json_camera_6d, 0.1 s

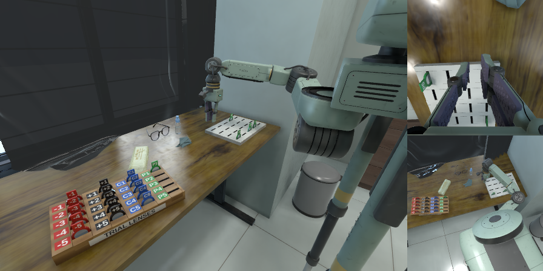R 39 -88 942, -2 90 44, -74 -31 59, 18. Base. Camera 451, 2 -90 -44
{"arm": {"position": [0.039, -0.088, 0.942], "rotation": [-0.670, 0.312, -0.673, -0.742, -0.311, 0.594], "gripper": 0.018}, "base": [0.000, 0.000, 0.000]}

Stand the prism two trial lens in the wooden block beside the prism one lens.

{"arm": {"position": [0.069, -0.108, 0.984], "rotation": [-0.651, 0.328, -0.685, -0.759, -0.304, 0.575], "gripper": 0.018}, "base": [0.000, 0.000, 0.000]}
